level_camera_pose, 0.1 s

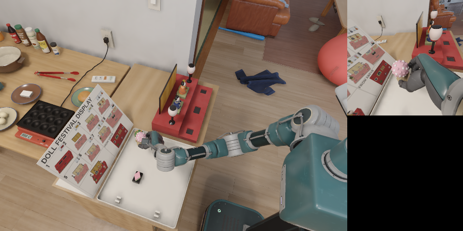R -100 886 493, -68 70 23, 32 0 95, 17, tips 15 24 124, 15 68 125, 7 44 66, -10 41 58, -21 41 53. Base. Camera 1004, 4 81 59, 100 -5 0
R475722373432570523532500595017t500500500i500500500m500500500r500500500l500500500 B500500500

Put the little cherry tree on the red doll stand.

R480710379432570523532500595002t501517496i503484496m500500498r500500499l500501499
